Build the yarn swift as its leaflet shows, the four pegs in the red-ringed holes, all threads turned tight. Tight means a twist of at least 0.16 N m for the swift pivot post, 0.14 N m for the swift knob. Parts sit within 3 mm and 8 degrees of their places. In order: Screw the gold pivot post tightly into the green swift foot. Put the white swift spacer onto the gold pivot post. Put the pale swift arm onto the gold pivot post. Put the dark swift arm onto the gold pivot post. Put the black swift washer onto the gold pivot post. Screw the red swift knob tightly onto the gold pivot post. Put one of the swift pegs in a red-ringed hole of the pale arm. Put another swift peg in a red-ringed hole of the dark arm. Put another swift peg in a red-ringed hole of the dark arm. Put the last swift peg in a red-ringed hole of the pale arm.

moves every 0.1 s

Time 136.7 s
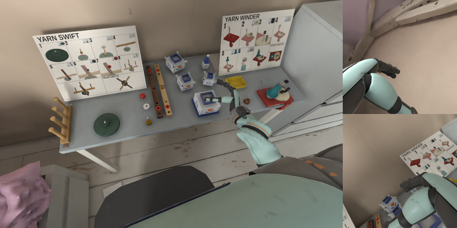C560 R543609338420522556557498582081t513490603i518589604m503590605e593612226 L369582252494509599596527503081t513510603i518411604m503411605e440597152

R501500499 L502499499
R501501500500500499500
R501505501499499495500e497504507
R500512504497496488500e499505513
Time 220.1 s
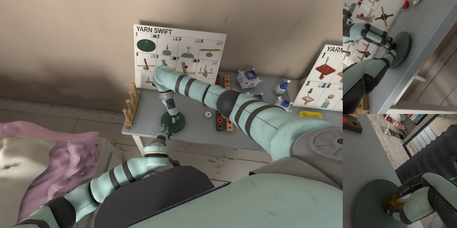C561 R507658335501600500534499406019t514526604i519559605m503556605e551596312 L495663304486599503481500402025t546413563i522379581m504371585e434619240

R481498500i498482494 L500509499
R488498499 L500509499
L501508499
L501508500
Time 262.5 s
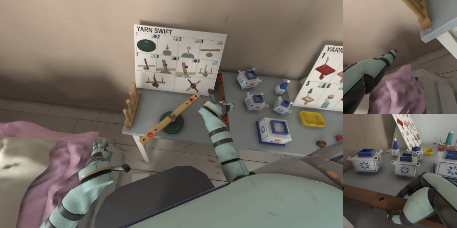C561 R572656354507571571599500490014t512520604i513556605m505537553e562625252 L441655284488599493548500412024t547413563i523380582m504373588e417619204

R523481458501494500500t502516496i502484495e522496456
R520479455500494500500t502518495i502483494e523492455
R512477456500493500500t503520494i503481493e518489456
R493477465500491500500t503521494i504480493e508490466
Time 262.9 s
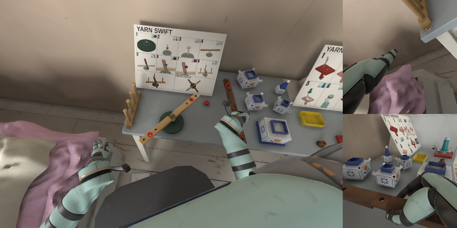C561 R579646335500570571600500500014t513520604i513555605m505538552e572621231 L440655284488599493548500412024t547413563i523380582m504373588e417619204

R473478477500489499500i503480493e498494479
R460483492500487499500e493499496
R452490503500486500500e493504509
R450494507500484501500
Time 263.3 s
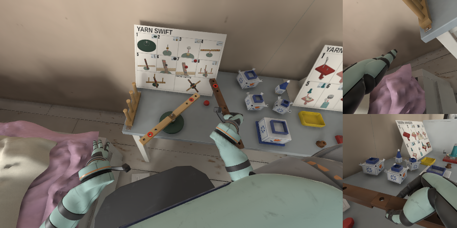C560 R562639330487570570598499519014t513520605i512555605m505538552e572619226 L440655285488599493548500412024t547413563i523380582m504373588e417619205

R450495506500482501500e496506516
R449496502501482501500e506505521
R449497498501482500500e507505523
R450497496500481500500e500505520
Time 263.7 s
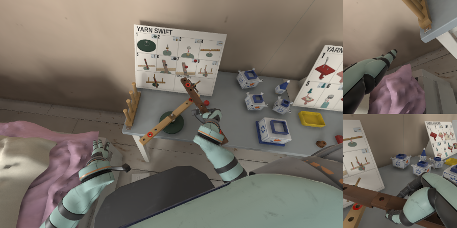C561 R541638332471570565591500540014t513520605i512555605m505538552e574621232 L441655284488599493548500412024t547413563i523380582m504373588e417619204

R451498494500480501500e496505518
R453499494500481501500e499505524
R458501495500484501500e502504530
R472508496500489501500e501502523
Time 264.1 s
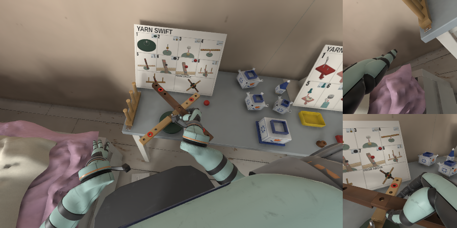C561 R517637329453570554575500566014t513520605i512555605m505538552e576622241 L441655284488599493548500412024t547413563i523380582m504373588e417619204

R488514498500494500500
R497510499500497500500
R500503499
hold
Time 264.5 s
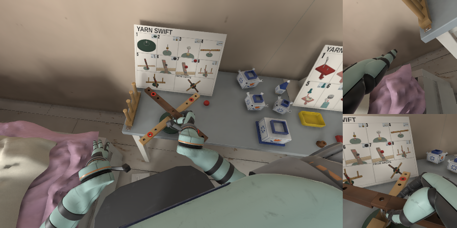C561 R513641328450570551572500570014t513520605i512555605m505538552e577622243 L441655284488599493548500412024t547413563i523380582m504373588e417619204

hold
R500502501502499501500
R499506501504499502500
R500507500
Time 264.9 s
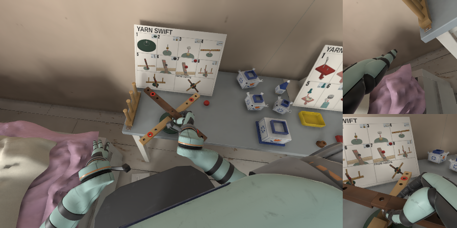C561 R512642329449569552571499570014t513520605i512555605m505538552e578622243 L441655284488599493548500412024t547413563i523380582m504373588e417619204

R501508499501500501500
R501508499
R502508499
hold
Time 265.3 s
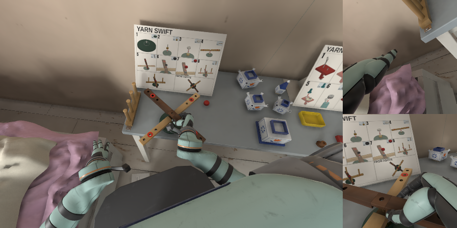C561 R512646329449567553571498570014t513520605i512555605m505538552e579622243 L441655284488599493548500412024t547413563i523380582m504373588e417619204

R501501499
hold
hold
R502504499
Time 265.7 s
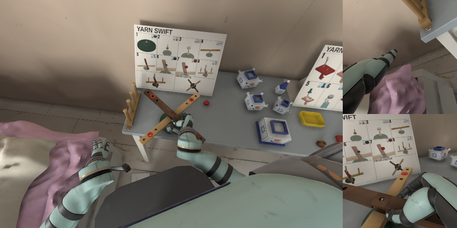C561 R512647329448567553571499570014t513520605i512555605m505538552e579622243 L441655284488599493548500412024t547413563i523380582m504373588e417619204

R502509499
R502510499e498501507
R501509499
R501505500
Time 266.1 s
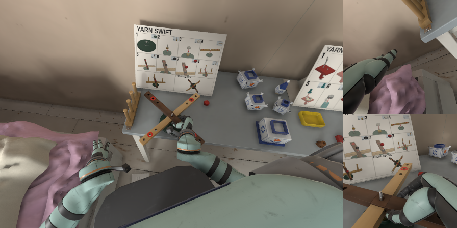C561 R512651328448567553571498570014t513520605i512555605m505538552e580622244 L441655284488599493548500412024t547413563i523380582m504373588e417619204

Rt501521493
hold
hold
Rt501511497i502489497
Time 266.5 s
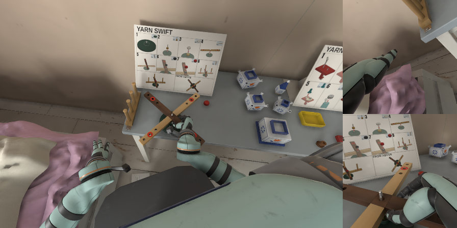C561 R512652329448567553571499570013t513521604i512555605m505538552e580622244 L441655284488599493548500412024t547413563i523380582m504373588e417619204

Rt501500500i500499500
R501500499t500499500i500501500
Rt500499500i500501500
Rt500498500i500502500
Rt500497500i500502500
Rt500494500i500507500m500499504
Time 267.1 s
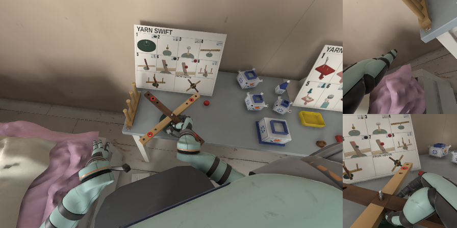C561 R512652328448567553571499570018t513517604i512559606m505538552e580622244 L441655284488599493548500412024t547413563i523380582m504373588e417619204

Rt500497500i500506500
Rm500499509
Rm500500507
Rm500501507
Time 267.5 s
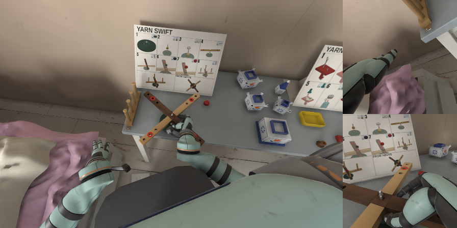C561 R512652328448567553571498570024t513514604i512564606m505536561e580622244 L441655284488599493548500412024t547413563i523380582m504373588e417619204

Rm500501506
hold
hold
Rm499500502
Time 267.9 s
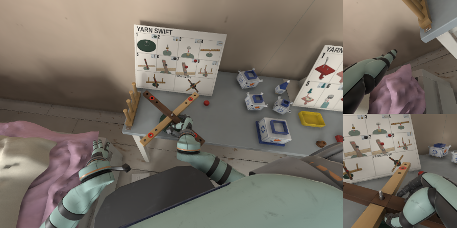C561 R512652328448567553571498570024t513514604i512565606m505537566e579622244 L441655285488599493548500412024t547413563i523380582m504373588e417619204

Rm499501500
R505495496 L501494500
R511488491m500501499 L501485500
R515481486i500499500m500500499 L502478499
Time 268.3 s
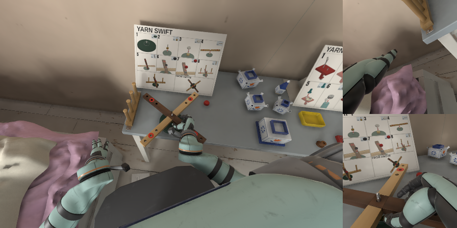C561 R514649326448567553571499570024t513514604i512565606m505538566e582621242 L440652285488599493548500413024t547413563i523380582m504373588e418619204

R518475482m500500498 L502473498
R515474485e508496490 L502474499e505503505
R509477492m500500498 L502479500e504502507
R504485497m500499499 L501486501
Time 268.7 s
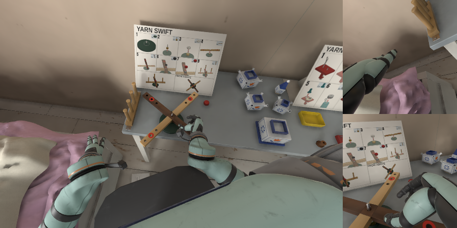C560 R519640321448567553571499571024t513514604i513564606m505538564e586618236 L441642285488599494548500412024t547413563i523380582m504373588e422621206

R502493499 L501494500m500498497
Rm500499499
hold
hold
B499498500
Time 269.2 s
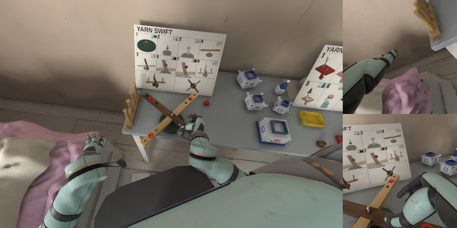C561 R520637321448567553571499570023t513514604i513564606m505536562e586618236 L441640285488599493548500412024t547413563i523380582m504374589e423621206

B496491500
B491481500
B486471500
B482463500
